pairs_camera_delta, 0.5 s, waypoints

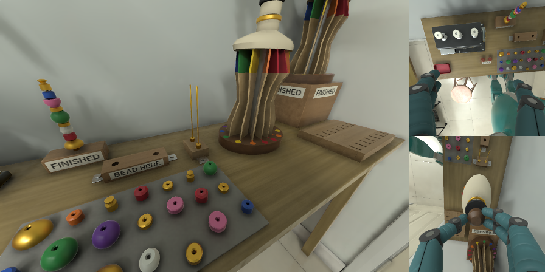R 144 -329 275, 0 90 45, -60 -36 72, 24, tips 0 -24 145, 12 17 147, -12 18 147. L -382 -152 -43, 0 89 46, 95 -15 29, 126, tips 0 75 145, 12 -74 147, -12 -74 147. Base. Head -19 27. Camera 972, 0 -89 -45

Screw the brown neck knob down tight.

R: position x=+1 y=+0 z=+0 rotation rx=-0.2 ry=+52.8 rz=+26.5 grip=-18 thumb thumb_x=+0 thumb_y=+34 thumb_z=-17 index index_x=+0 index_y=-25 index_z=-12 middle middle_x=+0 middle_y=-27 middle_z=-13 | L: position x=+0 y=+0 z=+0 | base forward=+0 left=+0 turn_left=+0.0 | head pan=+0.1 tilt=-0.1
